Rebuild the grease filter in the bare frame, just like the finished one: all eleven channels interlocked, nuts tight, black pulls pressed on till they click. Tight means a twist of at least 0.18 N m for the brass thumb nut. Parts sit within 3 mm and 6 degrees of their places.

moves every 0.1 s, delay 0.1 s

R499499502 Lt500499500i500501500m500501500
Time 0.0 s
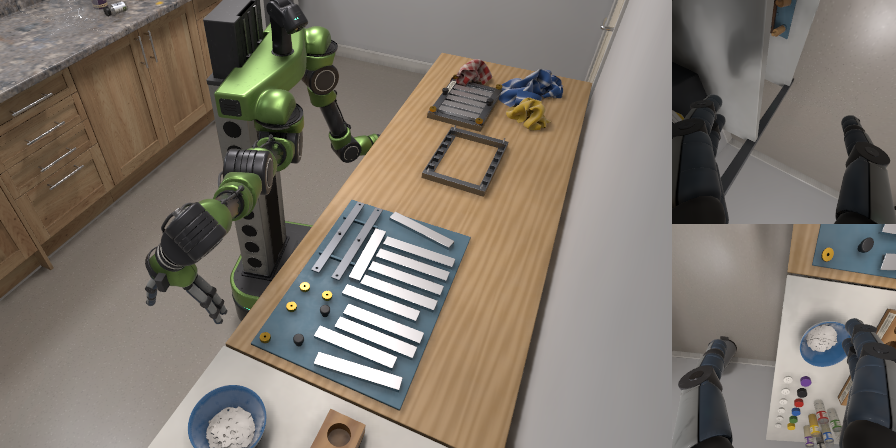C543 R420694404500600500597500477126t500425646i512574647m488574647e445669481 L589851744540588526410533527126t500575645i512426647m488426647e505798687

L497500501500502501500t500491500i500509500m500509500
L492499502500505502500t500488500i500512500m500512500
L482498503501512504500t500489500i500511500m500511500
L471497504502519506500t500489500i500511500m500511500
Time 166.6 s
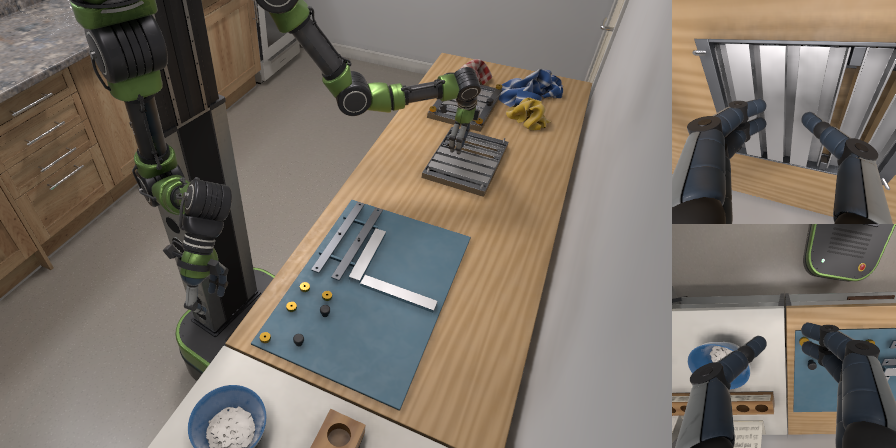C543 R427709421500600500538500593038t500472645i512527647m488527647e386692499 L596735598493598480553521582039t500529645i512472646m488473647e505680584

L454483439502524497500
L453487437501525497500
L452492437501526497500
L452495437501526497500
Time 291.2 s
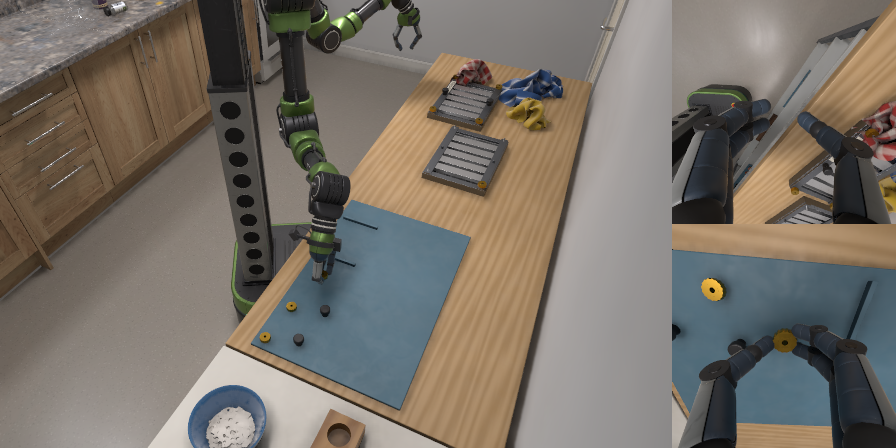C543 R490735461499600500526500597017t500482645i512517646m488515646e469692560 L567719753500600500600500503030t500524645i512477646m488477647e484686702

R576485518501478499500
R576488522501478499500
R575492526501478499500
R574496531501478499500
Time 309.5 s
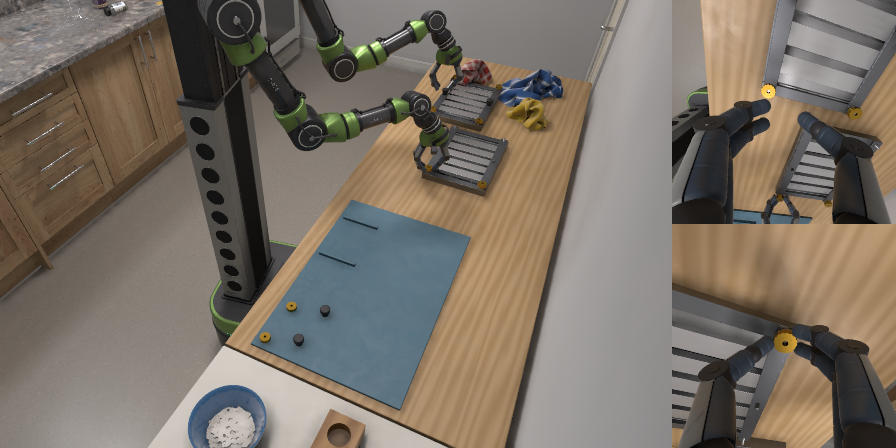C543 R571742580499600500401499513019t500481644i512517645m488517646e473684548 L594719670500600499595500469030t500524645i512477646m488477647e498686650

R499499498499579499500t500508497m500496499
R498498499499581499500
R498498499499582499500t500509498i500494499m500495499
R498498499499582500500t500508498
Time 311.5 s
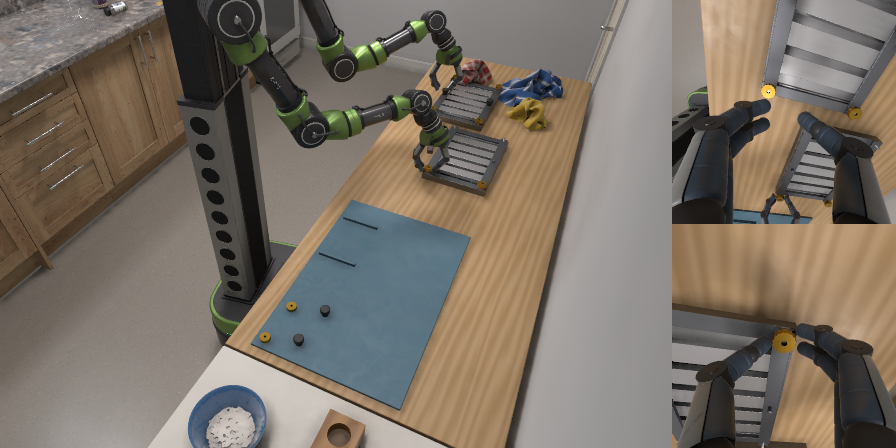C543 R570742580498600499401498511027t500477645i512521646m488522647e475683550 L594719670500600499595500469030t500524645i512477646m488477647e498686650

R500499500501496498500t500504500i500497500m500496500
R500499499501529499500t500503500i500498500m500498500
R499500499501554500500t500501501
R499499499500569500500t500501500m500499500
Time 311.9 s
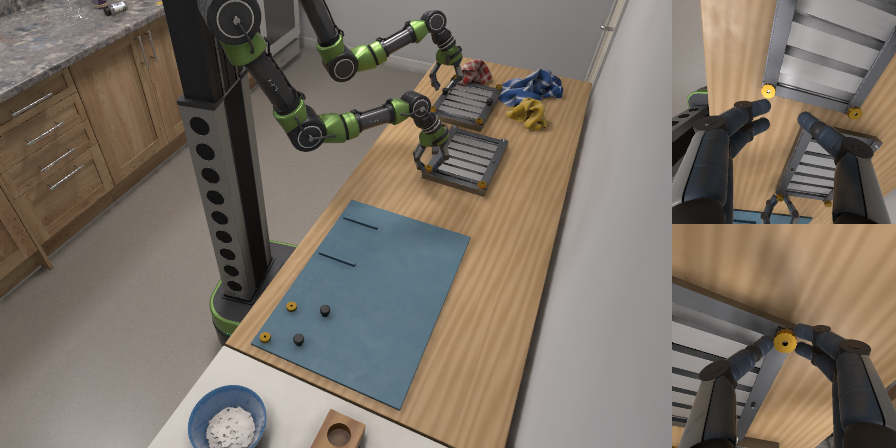C543 R571742580499600500400499507021t500480645i512519646m488519646e473684548 L594719670500600499595500469030t500524645i512477646m488477647e498686650

R499499499500577499500t500506498i500497499m500496499
R499498499499580499500t500510496i500494498m500493498
R499498498499582499500t500510496i500494498
R498498498499582500500t500510497i500495499m500494498
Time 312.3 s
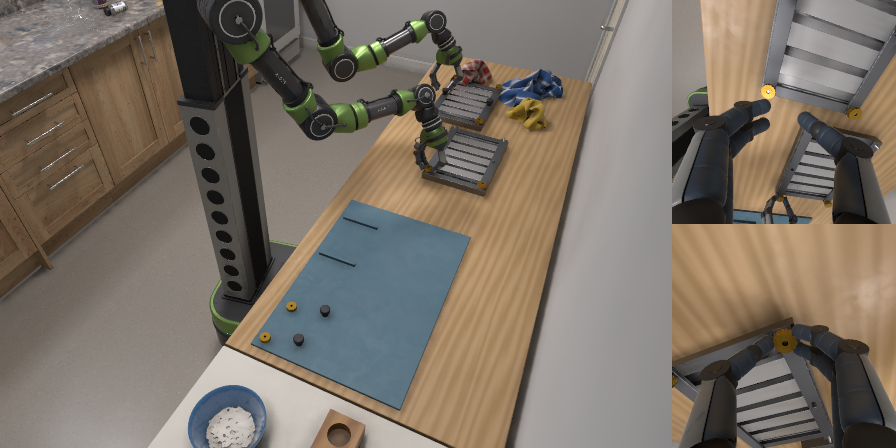C543 R571742580500600502444498583017t500482645i512517645m488516646e483677556 L594719670500600499595500469030t500524645i512477646m488477647e498687650

R498497499498582500500t500508497
R498497499499582501500
R497497499499571501500t500504498i500497499m500497499
R497497499499549501500t500501500i500500499m500501500
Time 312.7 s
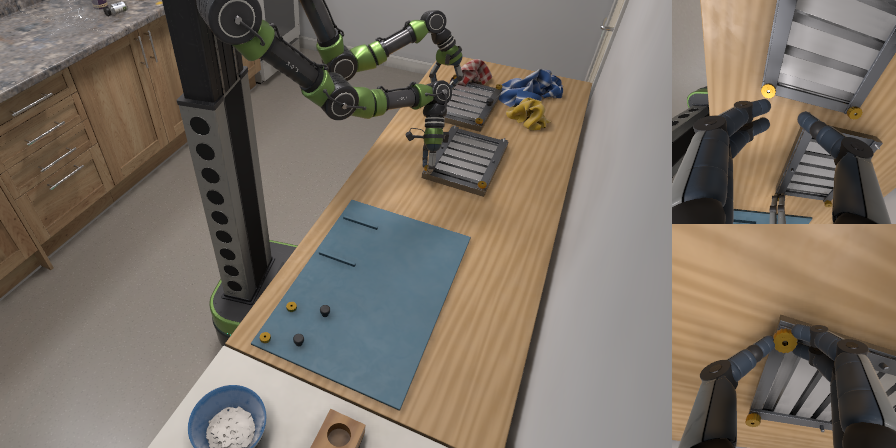C543 R571742579501600501517498599017t500482645i512516645m488516646e494667560 L594719670500600499595500469030t500524645i512477646m488477647e498687650

R498497499499515501500t500499500i500502500m500502500
R499497499500477501500t500498500i500503500m500503500
R499498499500446501500t500497500i500504500m500504500
R498498499500428500500
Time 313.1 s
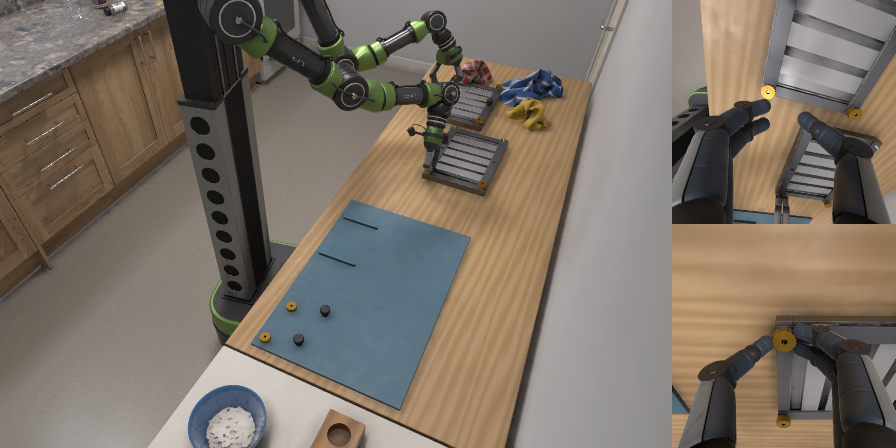C543 R571742580501600500531499595022t500479645i512519645m488518646e500661562 L594719670500600499595500469030t500524645i512477646m488477647e497687650

R498498499499421500500i500501500
R498498498499419499500
R499499499499418499500t500498500i500501501m500502501
R499499498499418499500i500502501
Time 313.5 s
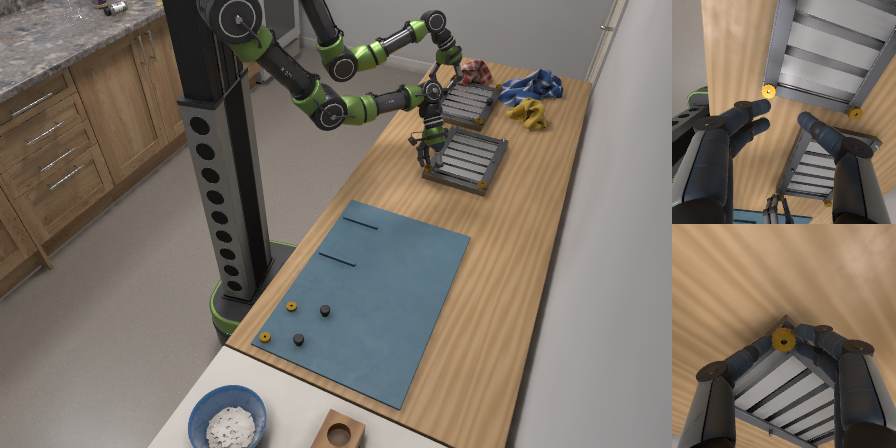C543 R571741580499600501451498587026t500478645i512521645m488521646e487674558 L594719670500600499595500469030t500524645i512477646m488477647e497687650

R500499499499419498500t500501500m500501500
R500499499500421498500t500505499i500498500m500497499
R500498500501430497500t500504500i500496500m500495500
R501498500501452497500t500503501
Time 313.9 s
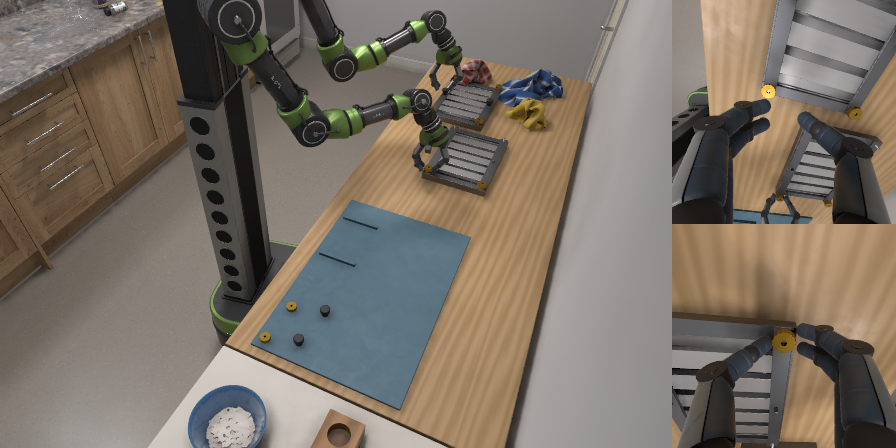C543 R570742580498600499402498519025t500479645i512521646m488521646e475682550 L594719670500600499595500469030t500524645i512477646m488477647e498686650

R501498500501481498500t500501500i500501500m500501500
R499499499501517499500t500503498i500499499m500500499
R499500499501545500500t500506498i500497499m500498499
R498500499501565500500t500505499m500496500
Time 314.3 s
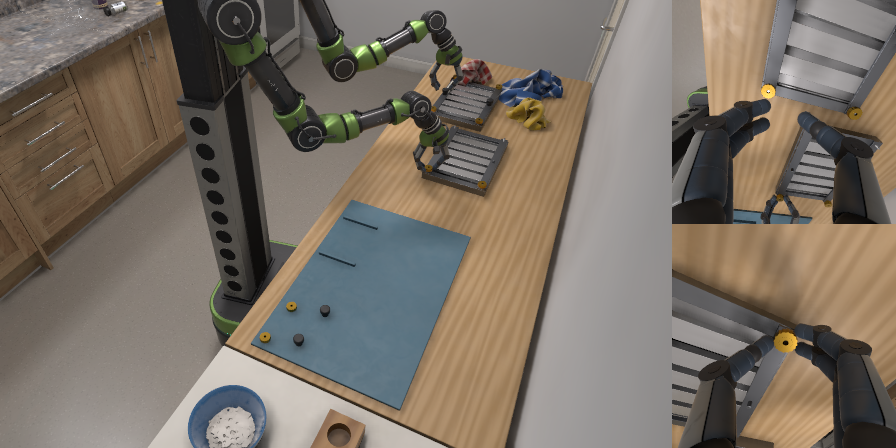C543 R571741580500600500400500501022t500480645i512519646m488519646e473684547 L594719670500600499595500469030t500524645i512477646m488477647e498686650

R499499498500575499500t500506499i500496500m500496500
R498499498499580499500t500506498m500496499
R498498498498581499500t500507498i500497500m500496499
R498498498498582500500t500508498i500496499
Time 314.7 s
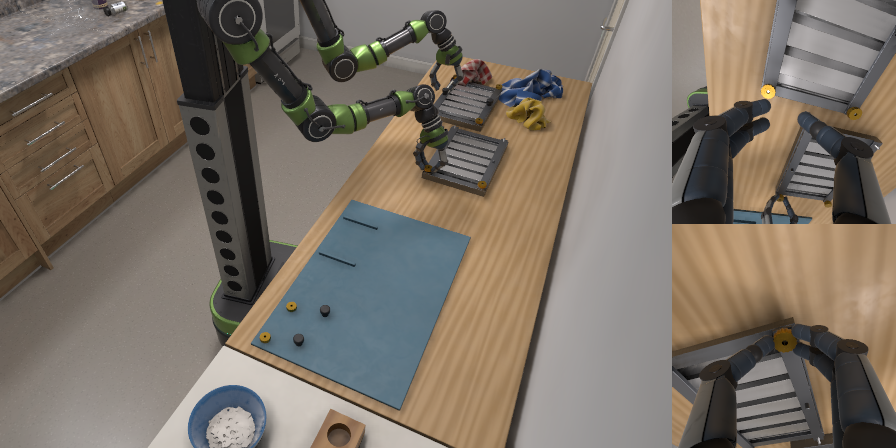C543 R571742580499600502429498570018t500482645i512517646m488517646e479680553 L594719670500600499595500469030t500524645i512477646m488477647e498686650

R498498499498582500500t500509497i500495498m500495498
R498498499499582501500i500495499m500496499
R497498499499578501500t500506498i500497499m500497499
R497497498499559501500t500502500i500499500m500499500
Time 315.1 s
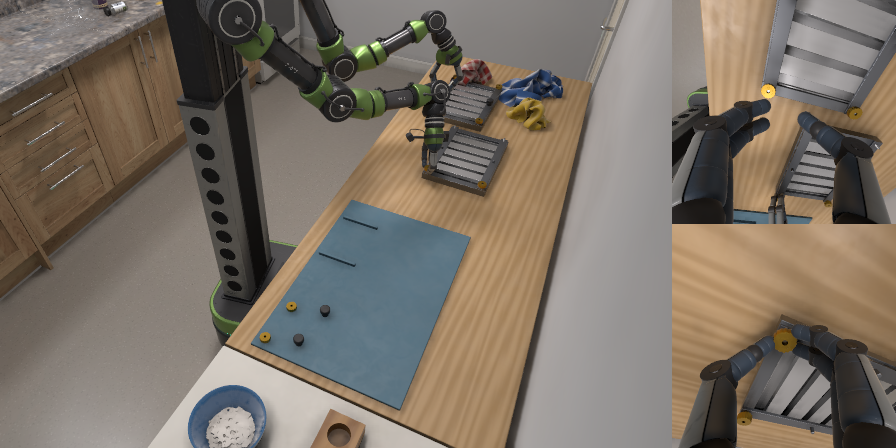C543 R571742580501600502508498600017t500482645i512516646m488516646e493669560 L594719670500600499595500469030t500524645i512477646m488477647e498687650

R497497498499532501500t500499500i500501500m500501500
R498498499499492501500t500498500i500503500m500503500
R499499499500457501500t500497500i500504500m500504500
R499499499500434500500t500497500i500504500m500505500
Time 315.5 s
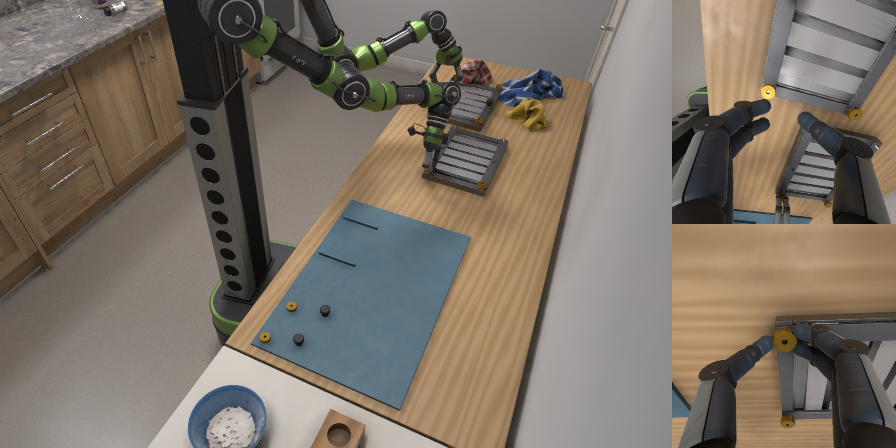C543 R571742580500600500536499593021t500480645i512518646m488517646e501660562 L594719670500600499595500469030t500524645i512477646m488477647e497687650

R498498498499423500500t500498500
R498498498499420499500t500498499m500502500
R499498498499418499500t500499500i500501500m500502500
R499499499499418498500t500499500i500501500
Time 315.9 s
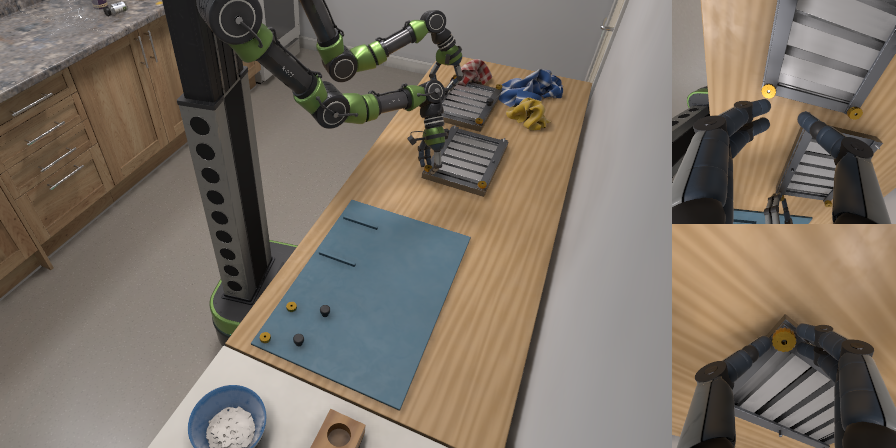C543 R571742580499600501459498591028t500477645i512522646m488521646e488673558 L594719670500600499595500469030t500524645i512477646m488477647e497687650

R499499499499418498500t500502501i500499501m500499501
R499499499500420498500t500502500i500499500m500498500
R500498499500424498500t500502500m500498500
R501498499501443497500t500504499i500497499m500498499
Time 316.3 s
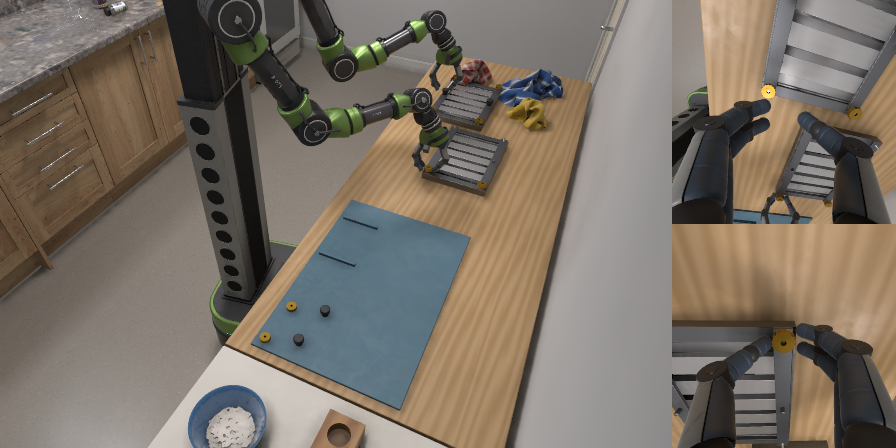C543 R570742580498600500404498527026t500478645i512521646m488521646e476682551 L594719670500600499595500469030t500524645i512477646m488477647e498686650

R502498500501465497500t500501500i500499500m500499500
hold
Ri500501501m500500501
Rt500499500
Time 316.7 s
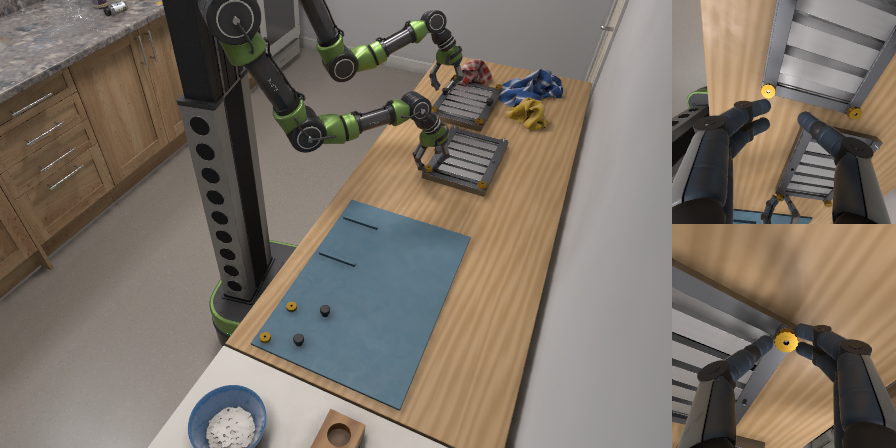C543 R571741580500600500401500487024t500479645i512520646m488520646e472684547 L594719670500600499595500469030t500524645i512477646m488477647e498686650

hold
Rt500502500i500497500m500497500
R498499499i500498499m500498499
R498499499500503500500t500501500i500498500m500498500
R498499499500519500500t500501499i500498499m500498499
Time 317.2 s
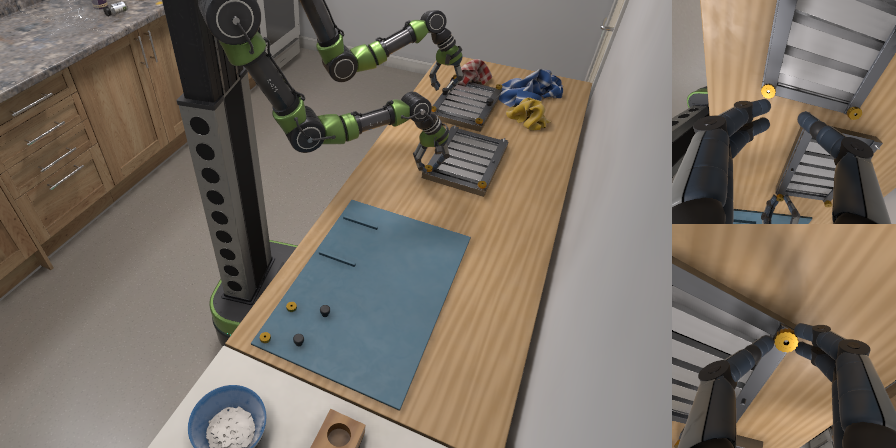C543 R571741580500600500401500487022t500480645i512520647m488519647e472684547 L594719670500600499595500469030t500524645i512477646m488477647e498686650

R498499499500540501500t500505498i500495499m500495499
R498500499500560500500t500509497i500492498m500492498
R499499499500572500500t500508497i500494498m500494498
R499499499500578499500t500509497
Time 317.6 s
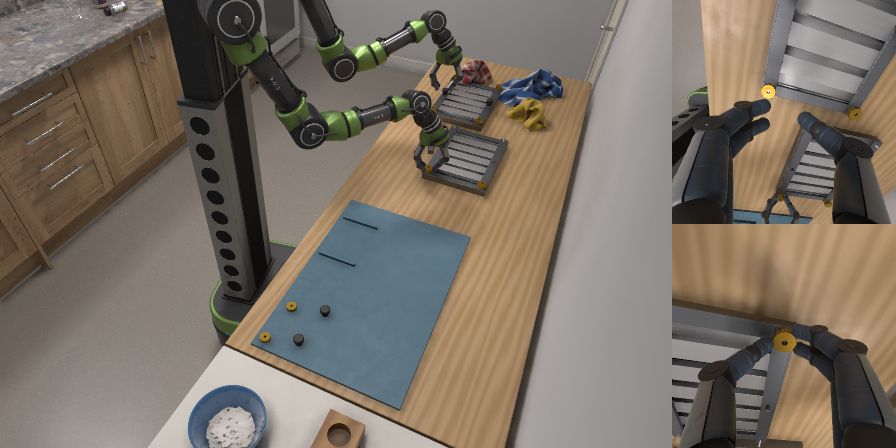C543 R571742580499600500404499527019t500481645i512516646m488516646e474683549 L594719670500600499595500469030t500524645i512477646m488477647e498686650

R499499499499581499500m500494498
R499499499499582499500t500509497
R498498499498582500500
R498498499499582500500
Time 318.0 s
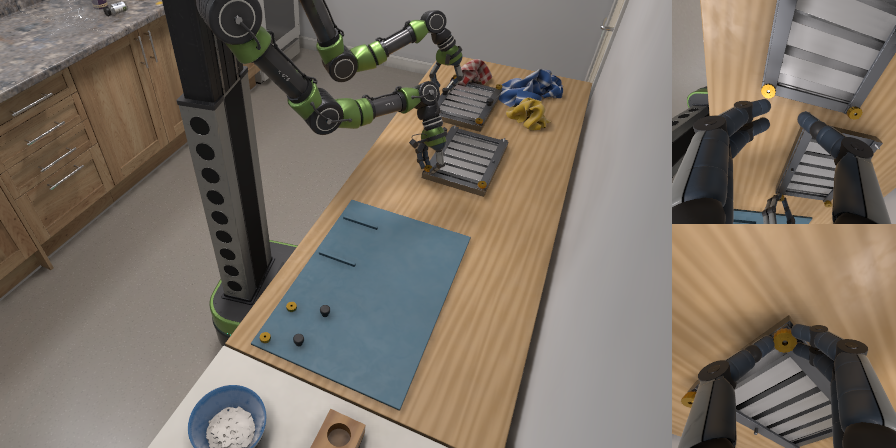C543 R571742580500600502458498591018t500481644i512517646m488516646e484676556 L594719670500600499595500469030t500524645i512477646m488477647e498686650

R498498499499581501500m500495498
R498498499499567501500t500504499i500498499m500497499
R498498499499544502500t500499500i500501500m500501500
R498498499499507501500t500498500i500502500m500502500
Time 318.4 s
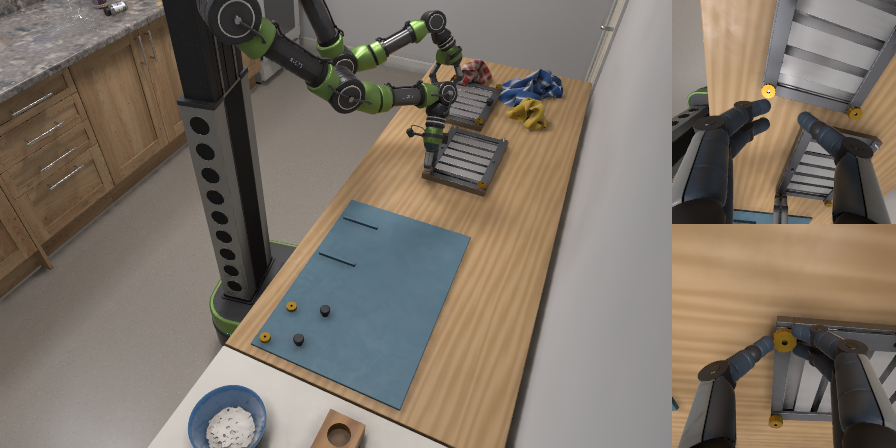C543 R571742580501600501536499593019t500480644i512517645m488516646e499663561 L594719670500600499595500469030t500524645i512477646m488477647e498686650

R498498499500469501500t500497500i500503500m500503500
R498499499500441500500i500503500m500503500
R498498499500426500500
R498498498499421500500i500503500m500503500
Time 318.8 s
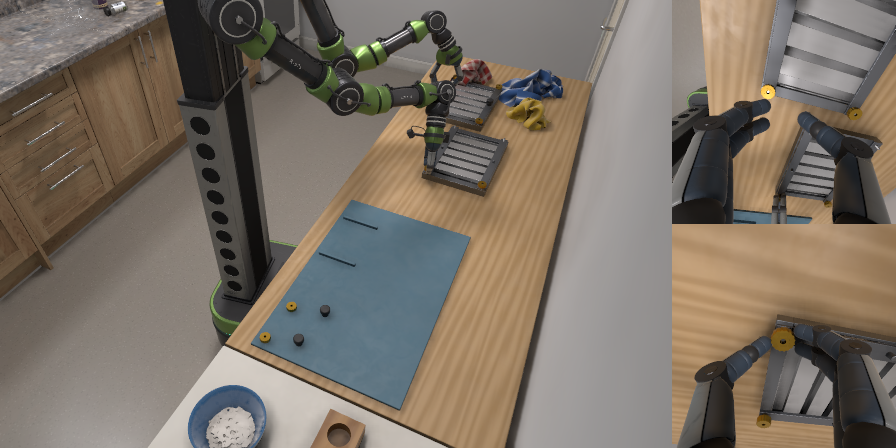C543 R571742580500600501509499600025t500477645i512520646m488519646e497664561 L594719670500600499595500469030t500524645i512477646m488477647e497687650

R498498498499419499500t500499501i500503501m500503501
R499499498499418499500
R499499499499418498500i500501501m500500501
R500499499499419498500t500501500i500499500m500498500
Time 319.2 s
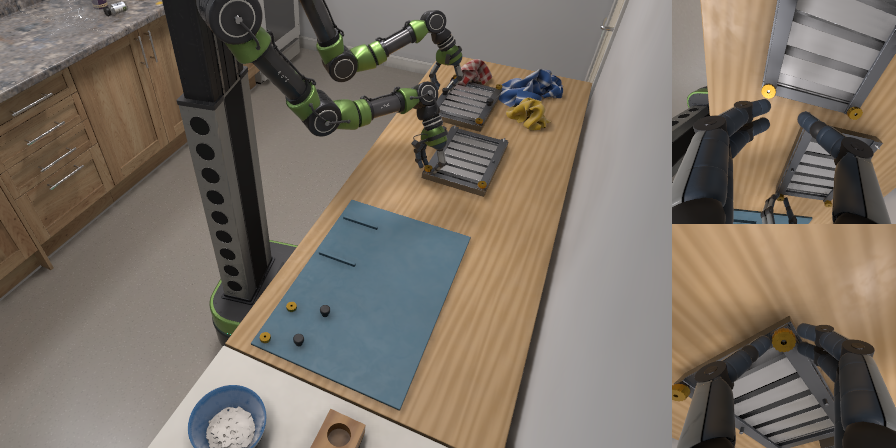C543 R571742580498600501422498563029t500476645i512523647m488522647e480679554 L594719670500600499595500469030t500524645i512477646m488477647e498686650

R500498500500422498500t500506499i500496499m500495499
R501498499501434497500t500503500i500498500m500499500
R501498500501457497500t500503499i500497499m500497499
R500499499501488498500t500505498i500496499m500495499
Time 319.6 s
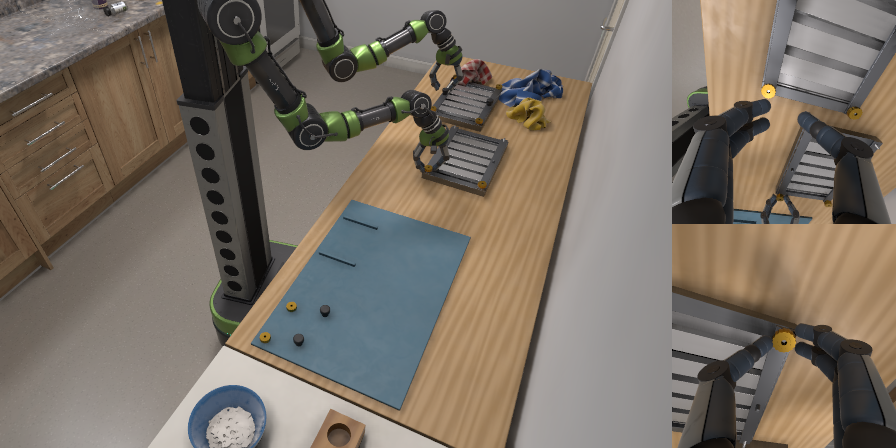C543 R571741580499600499400499500023t500479645i512520646m488519646e474683548 L594719670500600499595500469030t500524645i512477646m488477647e498686650

R499499499501522499500t500510497i500492498m500491498
R499500499501549500500t500507498i500495499m500494498
R499499499501567500500t500504499i500498500m500496499
R499499499500576500500t500505499
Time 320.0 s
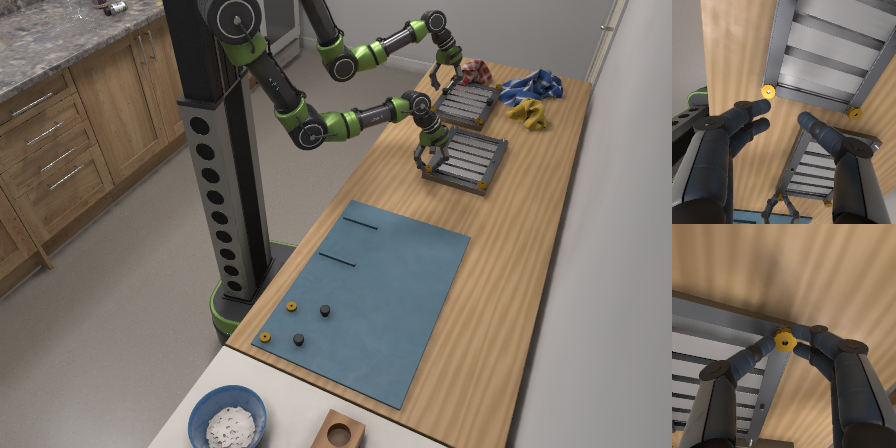C543 R571742580499600500402499520017t500482644i512516645m488516646e473684548 L594719670500600499595500469030t500524645i512477646m488477647e498686650

R499499499499581499500t500506498i500498499m500496499
R498499499499582499500t500507498i500496499m500495499
R498499499498583499500t500508497m500494498
R498499499499582500500
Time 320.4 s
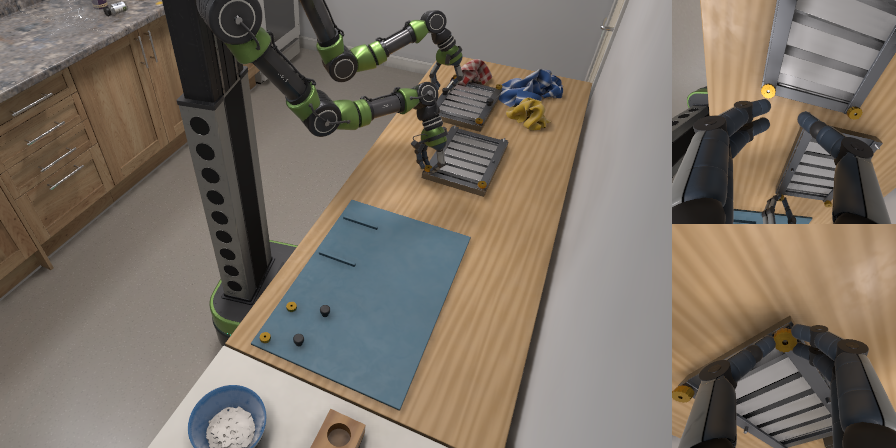C543 R571742580500600502449498586017t500482644i512516645m488516646e483677555 L594719670500600499595500469030t500524645i512477646m488477647e498686650

R498499499499582501500i500496499
R498498499499575501500t500505498i500497499m500497499
R497498499499554501500t500501500i500499500m500499500
R498498498499524501500t500499500i500501500m500502500
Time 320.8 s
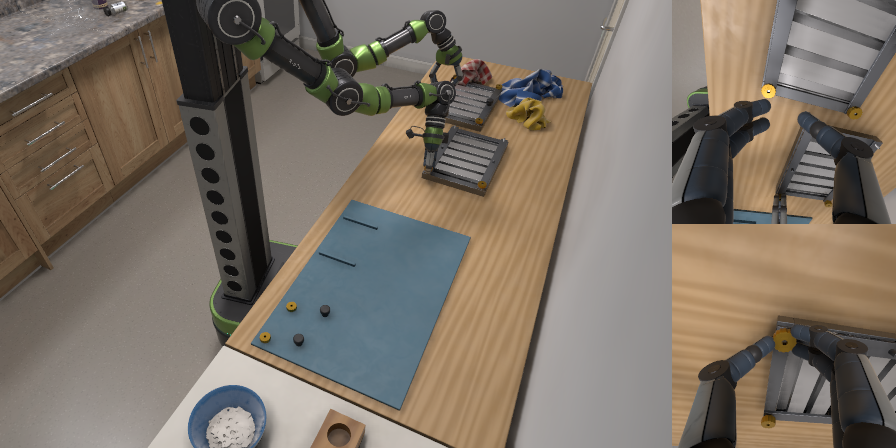C543 R571742580501600501530499595017t500481644i512516645m488515646e497664561 L594719670500600499595500469030t500524645i512477646m488477647e498686650

R498498499499484501500t500498500i500503500m500503500
R499499499500452501500t500497500i500504500m500504500
R499499499500431500500
R498499498500422500500
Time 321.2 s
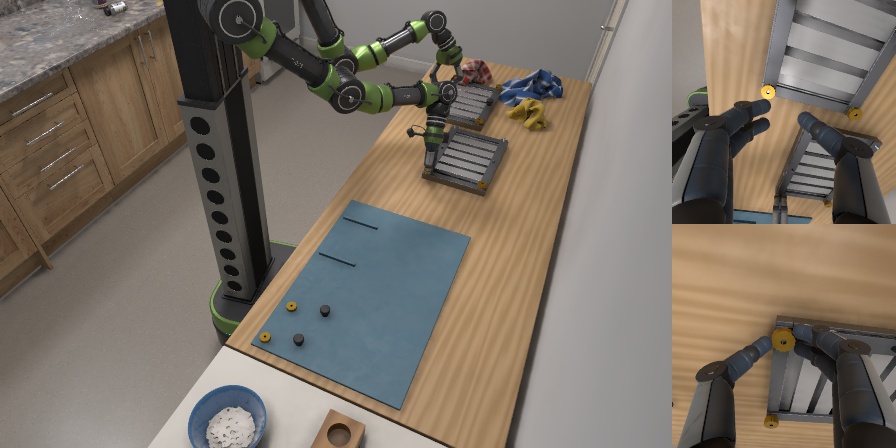C543 R571742580500600501517499599024t500478645i512519645m488519646e498663562 L594719670500600499595500469030t500524645i512477646m488477647e497687650

R498498498499419499500
R498498498498418499500i500502500m500503500
R499498499499418498500t500499501i500502501
R500499499499419498500t500498501i500502501m500501501
